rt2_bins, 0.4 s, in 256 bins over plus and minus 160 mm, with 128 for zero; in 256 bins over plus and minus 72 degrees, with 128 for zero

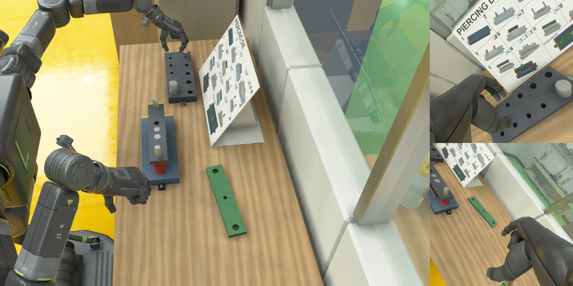R 368 -268 321, -1 -1 -100, 91 42 -1, 49, tips 15 3 124, 15 90 125, 6 43 74, -10 40 66, -22 39 60. L 513 564 138, 0 -2 -100, -100 8 0, 39, tips 15 -20 124, 24 -74 126, 6 -74 125, -10 -40 66, -21 -39 60. Base. Camera 476 -871 1163, 10 67 -74, 99 -13 1

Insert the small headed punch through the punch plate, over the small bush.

0 129 128 128 128 128 128 126 128 128 128 128 128 128 128 128 128 128 128 128 128 128 128 157 180 94 128 128 144 150 128 128 128 128 128 128 128 128 128 128 128 128 128 128 128 128 128 128
